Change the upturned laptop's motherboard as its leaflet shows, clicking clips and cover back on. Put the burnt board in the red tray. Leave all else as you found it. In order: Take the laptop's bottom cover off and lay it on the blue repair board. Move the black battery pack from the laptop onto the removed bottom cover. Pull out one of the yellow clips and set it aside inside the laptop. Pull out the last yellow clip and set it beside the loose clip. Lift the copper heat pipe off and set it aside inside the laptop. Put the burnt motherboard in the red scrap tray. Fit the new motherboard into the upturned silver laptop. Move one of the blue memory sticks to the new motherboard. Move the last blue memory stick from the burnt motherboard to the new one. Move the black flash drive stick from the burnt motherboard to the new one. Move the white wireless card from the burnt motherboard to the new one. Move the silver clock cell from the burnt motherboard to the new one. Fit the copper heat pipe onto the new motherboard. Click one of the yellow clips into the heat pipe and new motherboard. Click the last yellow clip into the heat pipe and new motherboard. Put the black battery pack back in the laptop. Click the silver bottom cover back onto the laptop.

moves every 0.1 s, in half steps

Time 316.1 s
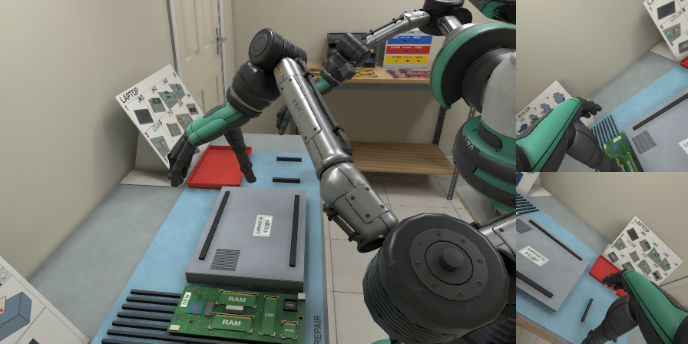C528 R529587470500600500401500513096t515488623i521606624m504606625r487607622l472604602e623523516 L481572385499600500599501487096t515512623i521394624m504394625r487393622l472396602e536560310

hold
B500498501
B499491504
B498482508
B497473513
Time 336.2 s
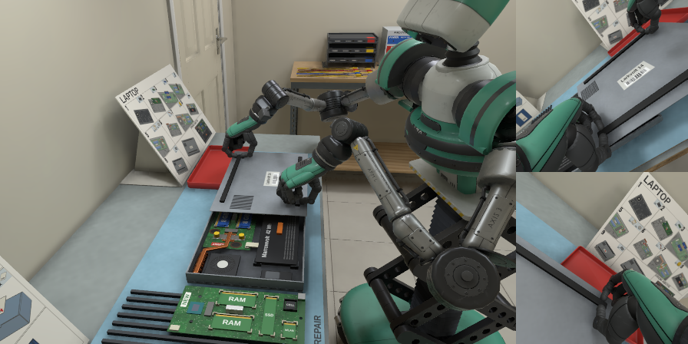C528 R486621501500600500401500515001t518535607i519557608m506545563r490542556l478541551e566599558 L522619434500600500599500485001t518466607i519444609m507455563r490457556l478458551e580610363

R532500582 L532502582e464510560
R537502581e565456568 L537502581
R540502578 L540500578
R542502577 L542500577
R546502576 L543502576
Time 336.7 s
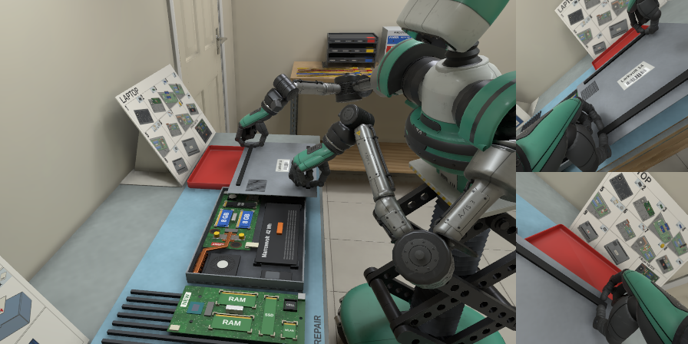C528 R495621521500600500401500515001t518535607i519557608m506545563r490542556l478541551e583587575 L531620454500600500599500486001t518466607i519444609m507455563r490457556l478458551e572613379

R547504575 L546504573e474496560
R544506567 L545506569498500501500e466480548
R538512560500500497500t503520486i504481486r500501500e539314510 L539512561e463470537
R527522543e522382495 L525524541e479484522
R516532523 L512536521e498500507
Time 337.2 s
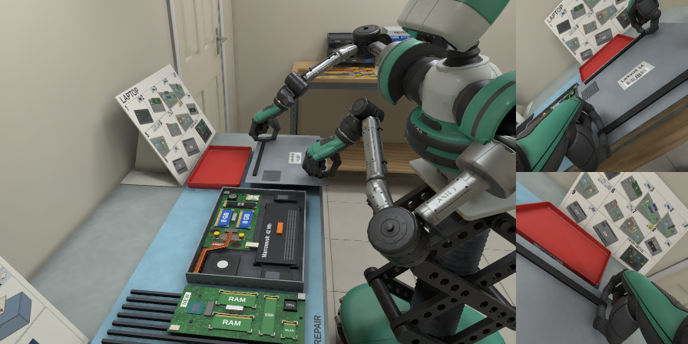C528 R505624537500600500401500514001t517535607i518557608m506545563r490543556l478541551e596549582 L541623471499600500599501486001t518466607i519444609m507455563r490457556l478458551e565610390

R505532509 L503534507
R501524504t503517490i504484490 L501524502t502484491i504517487
Rt501507497i501493497 Lt500493497i501507496
R500498500t500499500i500501500 L502500499t500501500i500499500
L500496500
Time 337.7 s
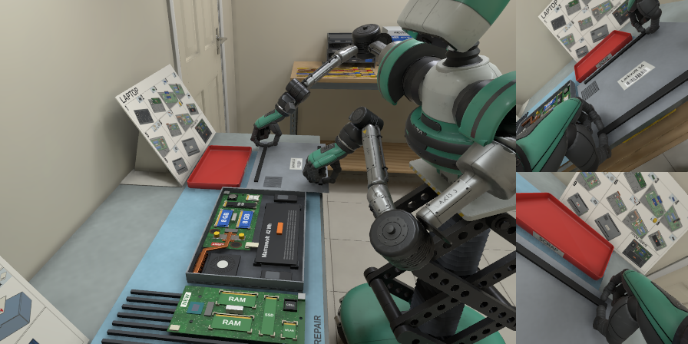C528 R506629538500600500401500514001t517534607i518557608m506545563r490543556l478541551e595550582 L541628472500600500599500485002t518466607i518444609m507455563r490457556l478458551e567611389

Rt500498500i500502500 Lt500502500i500498500
Rt500497500i500503500 Lt500503500i500498500
Rt500494501i499506499m500500501r500499501l500500501 Lt500506500i499494499m500500501r500501501l500500501
Rt500494500i499507500m500499505r500499502l500500503 Lt500506500i499491499m500501505r500502504l500501504
Rt500498499m500498507r500498506l500499503 Lt500502500i499493499m500502507l501503504
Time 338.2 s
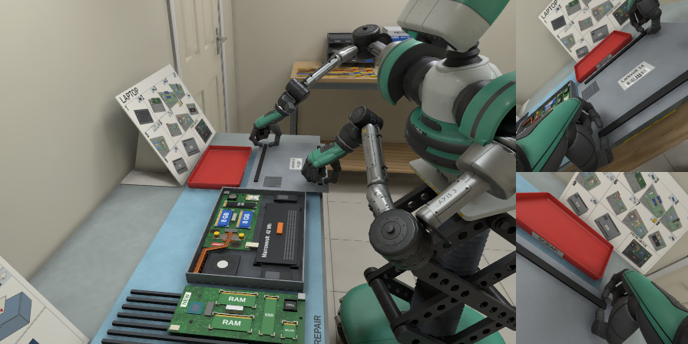C528 R506629539501600500401500514011t517528607i518564608m506545564r490542557l478541552e595551582 L541628472500600500599500485011t518473607i518438609m507455564r490458557l478459552e567611389

Rt500500499i500502500m500498508r500499505l501498506 Lt500499499m500502508r500502506l500501504
Rm500500506l501499503 L500494500i500500499m500500506r500500504
Rm500500504r500500502l500500503 L500482500m500500504r500500503l500500502
R502494499r500500502l500500502 L499466496500504500500m500500503r500500502e483480501
R502482499m500500502r500500502 L495450491500510500500r500500502l501500502e466456486
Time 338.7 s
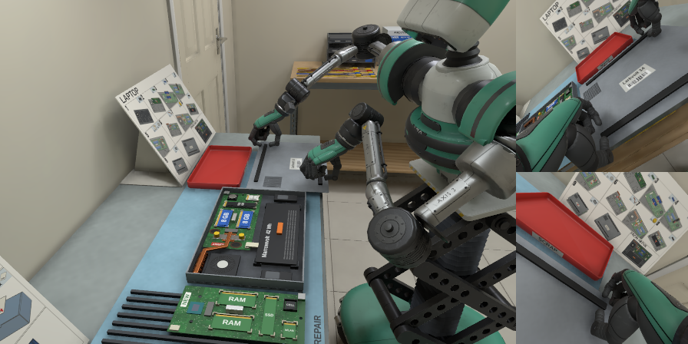C528 R506629539501600500401500514011t517528607i518566608m506543573r490541562l478540557e596550582 L541626472500600500599500485011t518472606i517434608m507457573r490459563l478460556e565610390

R500464497500496500500r500500502 L486442473500518500500r500500502e466444461
R501450489500488500500r500500502l501500501 L473446450499528498500r500500502l500500502e486454432
R503446472501478502500t500499500i500501500 L461458426500534497500e512468403
R504450448501468502500 L451476411502534499500
R503466433500466500500t500498500i500502500l500499501 L452490412502530499500l501500501
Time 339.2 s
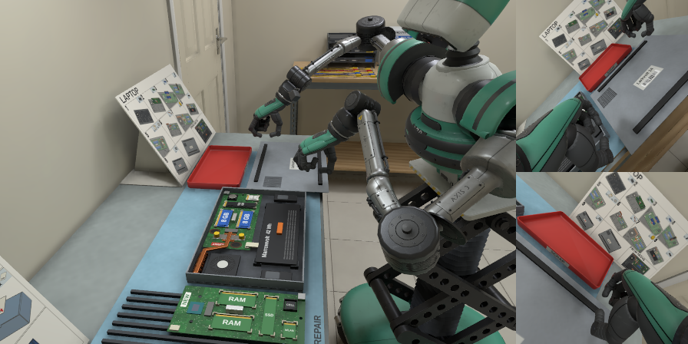C528 R506619535500600501400500504012t517528606i518566608m506543574r490541565l479540559e597544581 L535613460500600500594500465011t518472606i517434608m507457574r490459565l478461559e564600371

R503482436499472498500t500498500 L461498429500524500500
R500494443499478498500 L469500445500518500500
R503496449500480500500 L472500453500514500500
R503498443498480501500t499499500i499501500e479662494 L469500445500516500500
R503498421498474501500e462672472 L461500426502522499500
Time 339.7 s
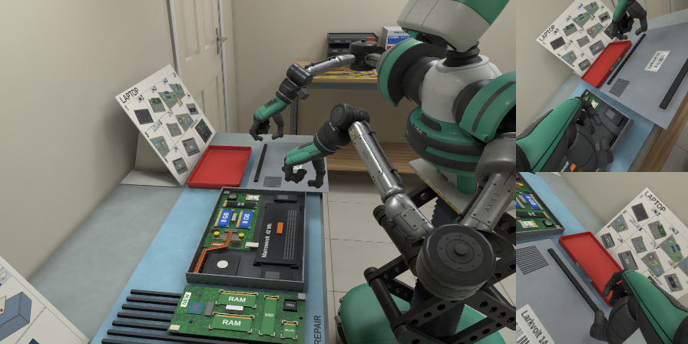C528 R507615519500600500402500480015t517526606i517568608m506543574r490541566l478539560e593567582 L525613442499600500584500446011t518472606i517434608m507457574r490459566l479460559e573596355

R501498393500466500500t500498500i500502500e437644453 L450500409502528499500t500499500
R503498382501462502500i500502500e425602442 L445498400502530499500
R505500383501462502500t500498500i500502500e427578438 L445500400500530500500
R505500385500462500500e430562436 L447500402500530500500
R505498388500462500500t500498500i500502500 L447498402500532500500
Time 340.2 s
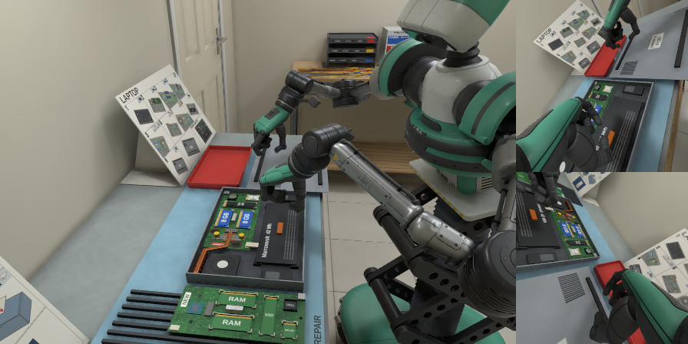C528 R508615490500600501413500450018t517523606i517571608m506543574r490541566l478539560e576594568 L512613418500600500568500427010t518471606i517434608m507457574r490459566l479460559e584590343

R505500388500462500500t500498500 L447500402500532500500
R505500388500464500500t500497500i500502500 L445500400500532500500i500501500
R504500387497464500500t500498500 L444500402501532502500
R504500387497464500500t499498500i499502500 L447500406501532502500
R505500388498462501500 L453500417500532500500
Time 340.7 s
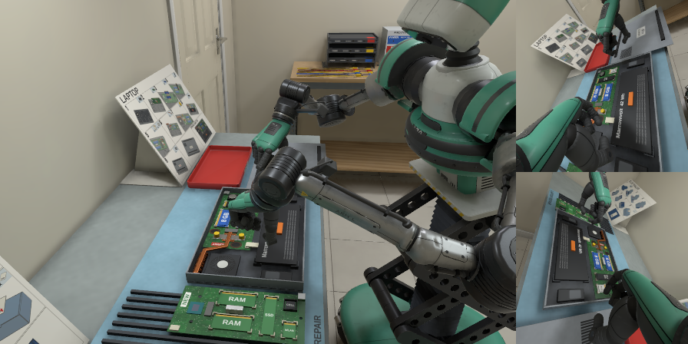C528 R509615464500600500432500427022t517520606i517573608m506543574r490541566l478539560e560602548 L500613395500600500548500412009t518471606i518435608m507457574r490459566l479460559e582587343

R505500388500462500500t499498500i499502500 L462502430498526501500
R505500388498464501500 L473506450498516501500
R503500389498464501500t500498500i500502500 L482508468498508501500
R504502394498462501500
R503508402498464501500t500498500i500502499
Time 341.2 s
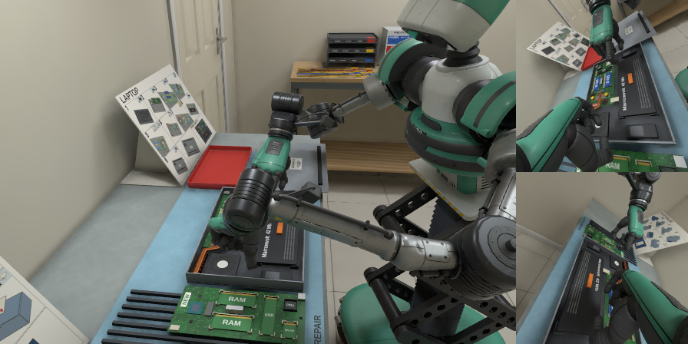C528 R511615433500600501463501407026t516518606i516576608m506543574r490541566l478539560e548601526 L492614381500600500533500406009t518471606i518435608m507457574r490459566l479460559e576586346

R502518416498466501500
R501526438497472500500
R500530462497480500500i500501500
R499526483498488501500
R499516496500494500500
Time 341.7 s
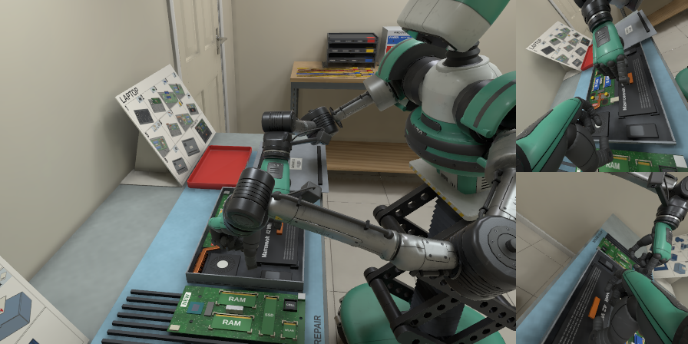C528 R511621418500600500485500401028t516517607i516577607m506543574r490541566l478539560e546601514 L492614381499600500534500406009t518471606i518435608m507457574r490459566l479460559e576586346

hold
hold
hold
hold
R501510502
R503520500
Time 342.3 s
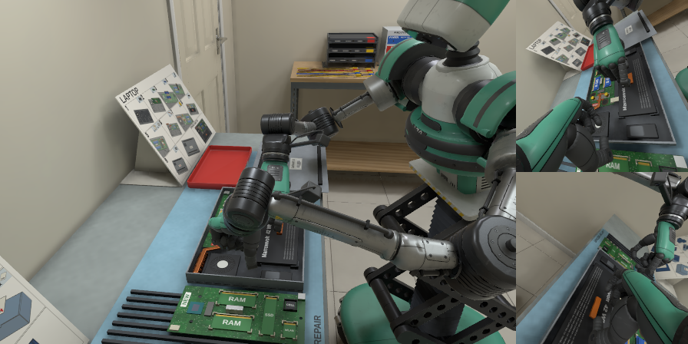C528 R511623418500600500486500401029t516517607i516577607m506543574r490541566l478539560e547601514 L492614381499600500534500406009t518471606i518435608m507457574r490459566l479460559e576586346

R503526500500498500500
R501524502
R501520502
R500514500
R500508500
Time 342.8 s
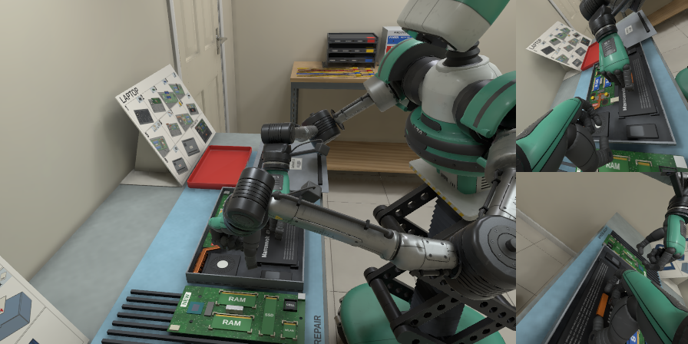C528 R512628418500600500487500401028t516517607i516577607m506543574r490541566l478539560e548603515 L492614381499600500534500406009t518471606i518435608m507457574r490459566l479460559e576586346

hold
Rt500502500i500497500 L499500498
Rt501505500i500495501
hold
Rt501505500i501495501
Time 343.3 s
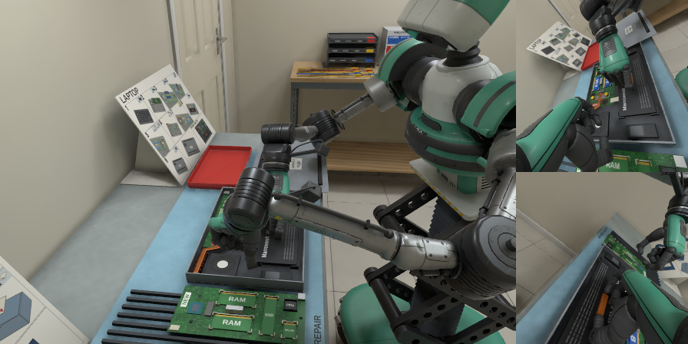C528 R511628418500600500486500401023t516520606i516574607m506543574r490541566l478539560e548603515 L492614381499600500534500406009t518471606i518435608m507457574r490459566l479460559e576586346

Rt500498500i501495500
hold
Rt500501500i500498500m500500499 L500500500
Rt500507498i500494498m500500497r500500498l501501498
Rt501513497i502490496r500500497
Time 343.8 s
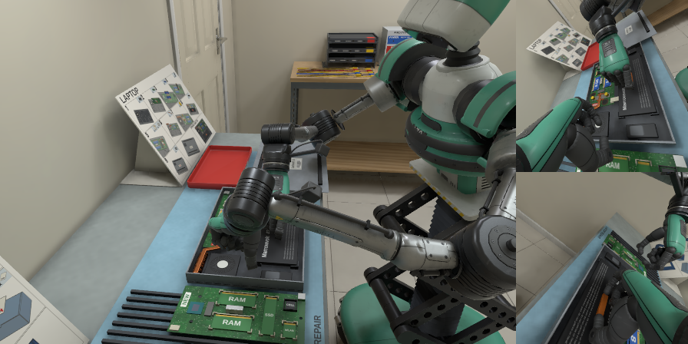C528 R512628418500600500486500401022t516520606i517571607m506544573r490541565l479539559e548603514 L492614381499600500534500406009t518471606i518435608m507457574r490459566l479460559e576586346

Rt501513497i502489496m500500497l501500497
Rt501514497i502487496m500500497r500500497l501500497
Rm500500497r500500497
Rt501514496m500500497l500500498
Rm500500497r500500497l500500498
hold
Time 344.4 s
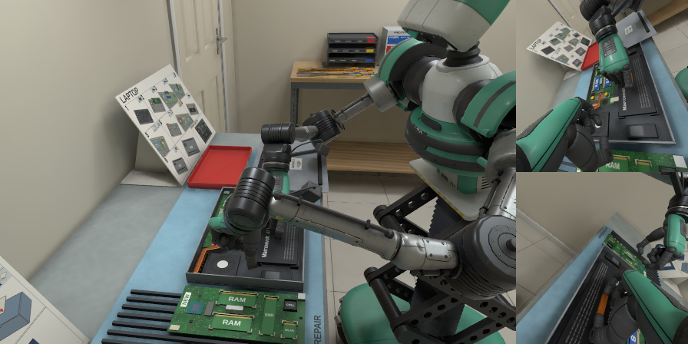C528 R512628418500600500487500401021t516521606i517571607m506544567r490540560l479539554e548603515 L492614381499600500534500406009t518471606i518435608m507457574r490459566l479460559e576586346

R500504500m500500497r500501497l500501498
R500494500
R500480500m500500497r500501498l500501498
R501464502
R503452507
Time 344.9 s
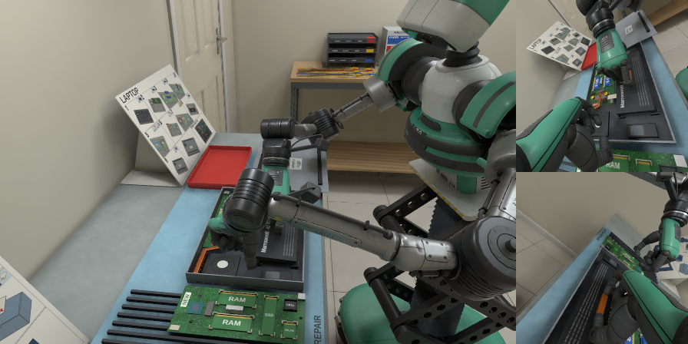C528 R511625418500600500487500401021t517521607i517571608m506544564r490541557l478541552e547602514 L492614380500600500534500406009t518471606i518435608m507457574r490459566l479460559e576586346

R507448531i502487494m500501499r499501499l500501499
R509450559
R512462585
R515480601500500500500e519500587
R515492608
